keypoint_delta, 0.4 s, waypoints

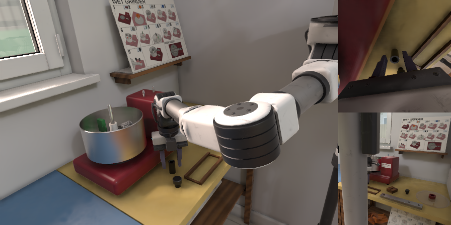R -30 460 653, 0 100 0, 99 0 14, 43. Base. Camera 498, -3 38 92, 100 8 0

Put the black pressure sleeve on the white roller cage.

R500500500542500506458500494 B500500500
